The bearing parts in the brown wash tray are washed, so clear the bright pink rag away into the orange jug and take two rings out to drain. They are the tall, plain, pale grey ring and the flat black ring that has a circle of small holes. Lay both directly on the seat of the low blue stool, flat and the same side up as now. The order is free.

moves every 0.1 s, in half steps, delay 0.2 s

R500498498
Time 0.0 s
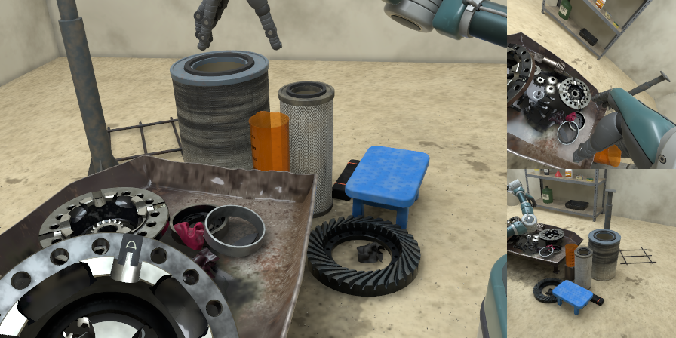C529 R493549445500600499403500526096t515488623i521606624m504606625r487607622l472604602e573545482

hold
Ri501500500r500489501l500498501
R502500498i502500500m501500500r500458494l502476507
Ri502500500m502500500r502437467l506446496
Rm502500500r503450448l507440468
Rl505463455
Rr501497480l501490465
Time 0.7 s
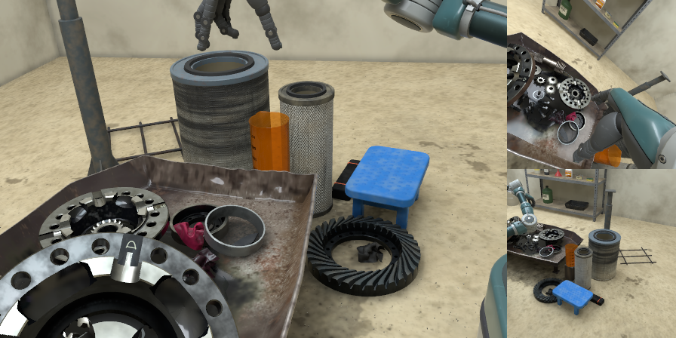C529 R493549445500600499403500526096t515488623i523605624m505606625r489549602l476561605e573545482

Rl500500486
Ri500498501r500501495l500501494
R498510504500502500500t500506501i500491501m500494500
R494526512500508500500t500511501i500486501m500488500
R490546522500512500500t500512501i501488500m500488500
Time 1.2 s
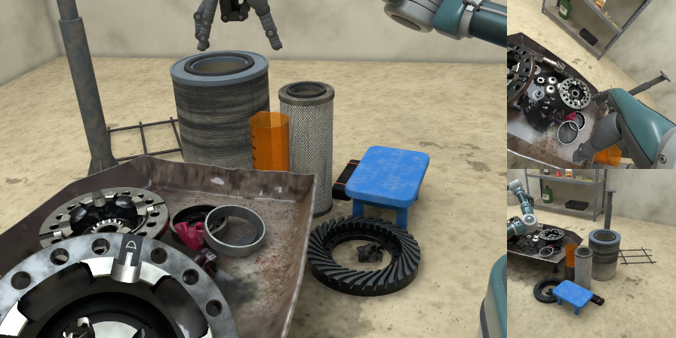C529 R493549445500600499404500526096t515488623i523604625m506606625r490540568l478539561e573545482

R488560528500516500500t500513500i501490500m500488500
R484576534502520500500t500512500i500489500m500488500
R480588538502522500500t500513500i500489500m500488500
R478594542500524500500t500513500i500489500m500488500
R478598544500526500500t500511500i500488500m500488500
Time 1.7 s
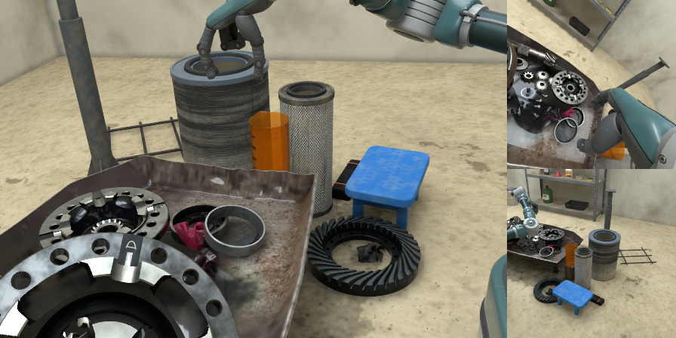C529 R489565452500600500408500539062t515508624i524583626m506586625r490540566l479539560e574551484

R478598544502526502500t500510500i500494500m500489500
R478600544502526502500t500503500i500495500m500495500
R480600546500526500500t500503500m500496500
R478598546500526500500t500499500m500499500
R478598544502526500500t501509498i499495498m500494498r500500499l500500499
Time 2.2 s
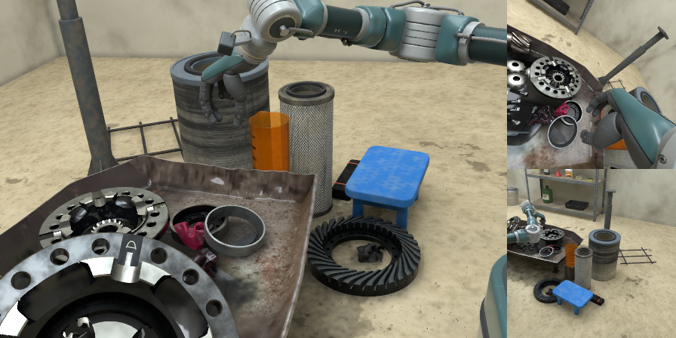C529 R483591464500600500420500560034t515521624i524571626m506571625r490540566l479539560e575562486

R478596542502526500500t500502500i500499500m500499500r499500500l501500500
R480592540502524500500t500507499i500497499m500497499r500500499l500500499
R482584538502524502500t499498501i500502501m500502501r500500501l500500501
R484578532500520502500
R486570528500514502500
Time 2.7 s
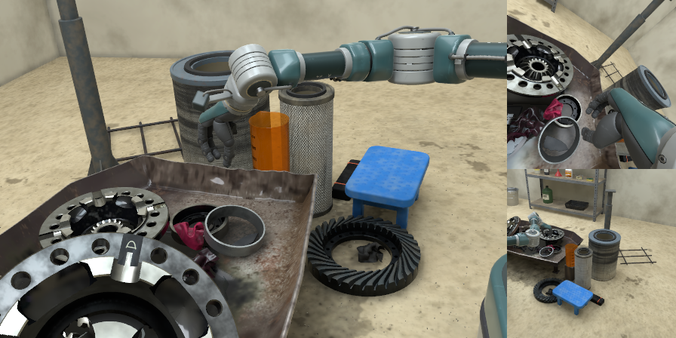C529 R477617476501600500436500577025t515527624i524567625m506567625r490540566l479539559e573572483

R488560520
R490552516502502500500r500500499e494528484
R494544510e494526486
R494536508
R498522506
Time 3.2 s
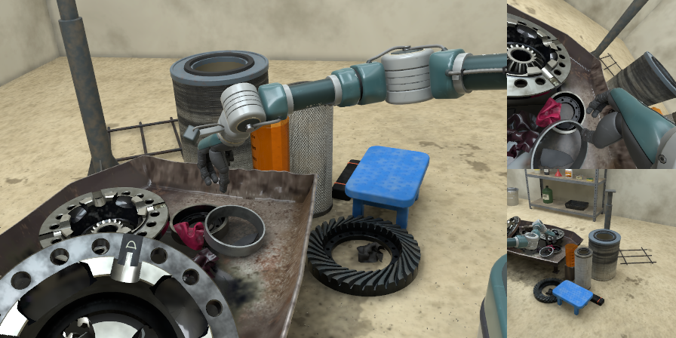C529 R473634482500600500443500582029t515525625i523569626m506569625r490540566l478539560e570579478

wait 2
R500498498
hold
R500502500
R500514502500498500500
R498528502500496500500
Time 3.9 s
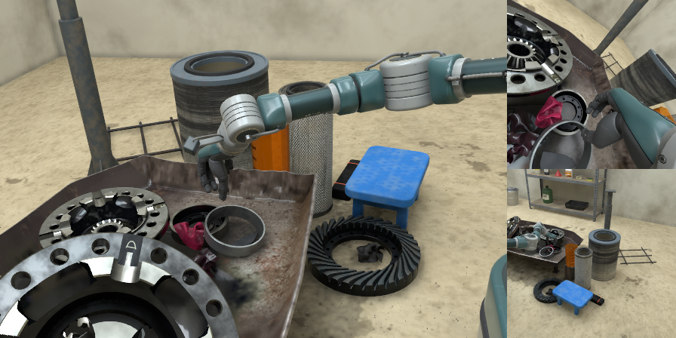C529 R473638483500600500443500582029t515524625i523569626m506569625r490540566l478539560e570582477

R498540502500496500500
R498544504500496500500
R498540504
R500532502
R500526498
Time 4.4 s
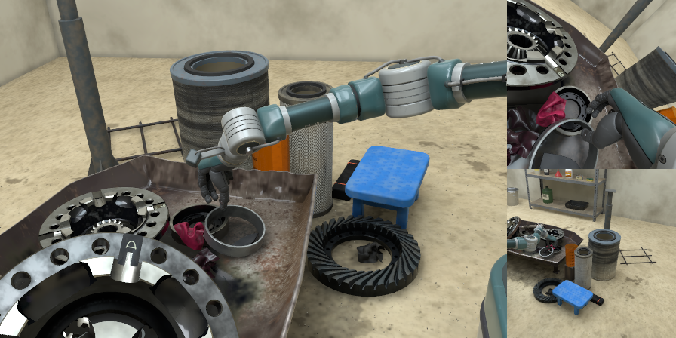C529 R472646483501600500441500580029t515524625i523569626m506569625r490540566l478539560e569585475

R500518498
R500508498
R502502500
hold
hold
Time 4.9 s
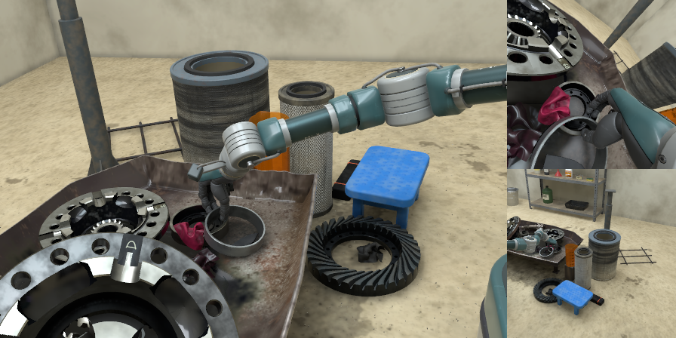C529 R472653484500600500440500580029t515524625i523569626m506569625r490540566l478539560e569587473

hold
hold
R500496500
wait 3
Rt500504500i500496500m500497500
Rt500506500i500494500m500495500
Ri500494500m500495500
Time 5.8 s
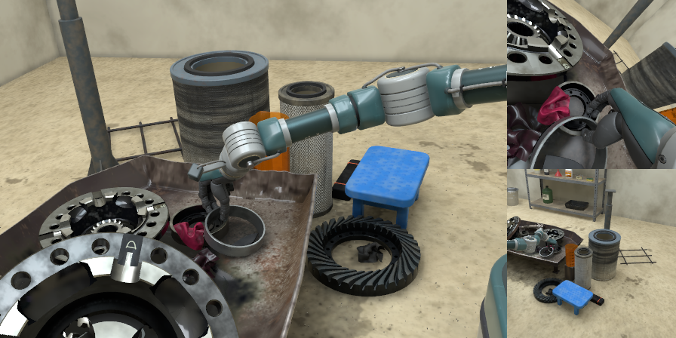C529 R472652484500600500440500580029t515525625i523569626m506569625r490540566l478539560e569587473

Rt500505500i500494500m500495500
Rt500505500i500494500m500495500
Rt500505500i500494500m500495500
Rt500505500i500494500m500495500
Rt500505500i500497500m500495500
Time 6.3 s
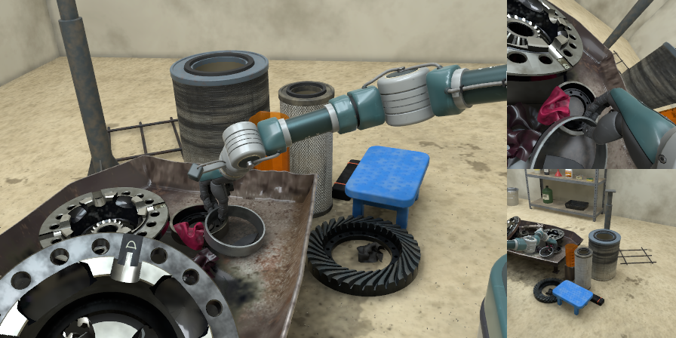C529 R472652484500600500440500580012t515533625i523559626m506561625r490540566l478539560e569587473

Rt500505500i500499499m500495500
Rt500501500m500494500
Rt501512496i499491497m500495497l501500499
Rt504530486i497483494m499488492r500500498l501500497
Rt507544474i495477490m498481487r500500497
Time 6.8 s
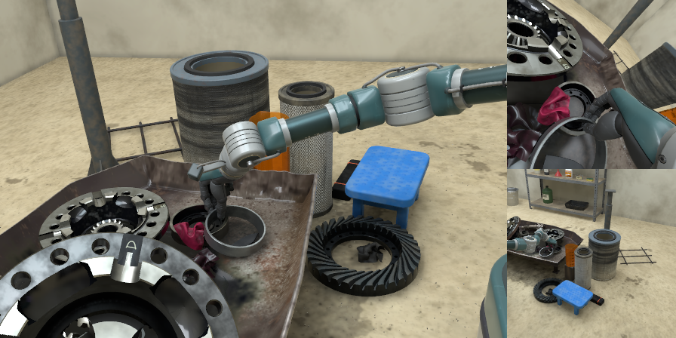C529 R472652484500600500440500580005t515535625i524557625m506555627r490540566l478539560e569587473

Rt507545471i494477488m499480487r500500497l501500497
R502496500t507545472i494476488r500500497l501500497
R504484498m498480488r500500497
R504470496r500500497l500500498
R502450494r500500497l500500498
